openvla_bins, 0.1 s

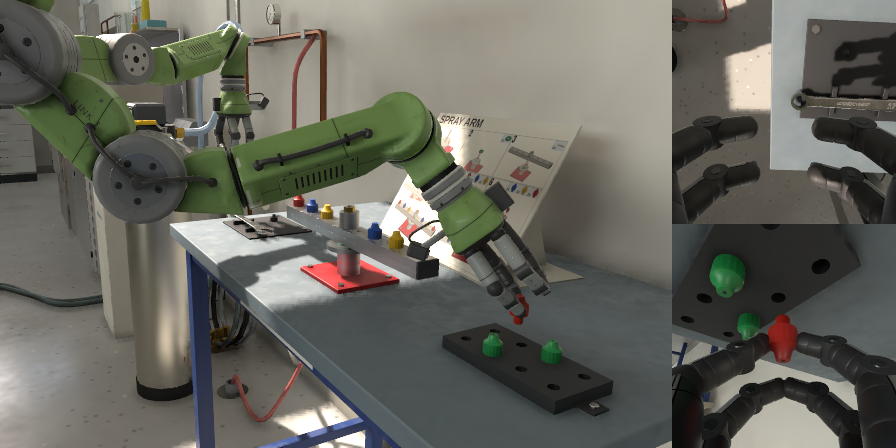R 235 86 715, 61 79 0, 28 -22 94, 15, tips 19 -16 145, 18 15 145, -18 4 141, -18 -5 141. L -244 -168 1423, -1 97 23, 50 20 -84, 35, tips 19 25 130, 18 -25 131, -18 -25 130, -18 25 130. Base. Camera 328, 1 -97 -23

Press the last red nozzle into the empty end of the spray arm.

117 116 138 128 128 128 1 128 128 128 128 128 128 128 128 128 128 128 128 128 128 128 128 128 128 69 128 128 128 128 128 128 128 128 128 128 128 128 128 128 128
